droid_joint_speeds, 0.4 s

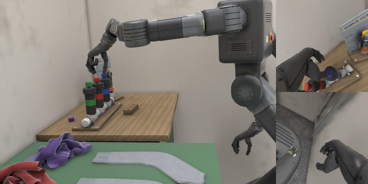R joints -41 14 -6 74 32 6 -18, 58 -280 477, 1 0 -100, 100 0 1, 40, tips 15 20 124, 21 74 126, 4 75 125, -12 75 122, -28 77 109. L joints 86 35 -81 80 52 -77 63, 624 206 996, 0 0 -100, -96 -27 0, 35, tips 15 -21 124, 23 -71 126, 6 -71 125, -10 -41 65, -21 -39 60. Torso joints 310. Base. Camera -281 1353 1180, 51 -84 -20, -86 -51 -6

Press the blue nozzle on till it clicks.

[0.00, -0.01, 0.01, 0.01, 0.00, -0.02, -0.01, 0.59, 0.000, 0.000, 0.000, 0.000, 0.000, 0.000, 0.000, 0.000, 0.000, 0.000, 0.000, 0.000, 0.000, 0.000, 0.000, -0.04, -0.01, -0.01, -0.03, -0.03, 0.05, 0.00, 0.65, -0.002, -0.002, 0.002, 0.000, 0.000, 0.000, 0.000, 0.000, 0.000, 0.000, 0.000, 0.000, 0.000, 0.000, 0.000, -0.001, 0.000, 0.000, 0.000]
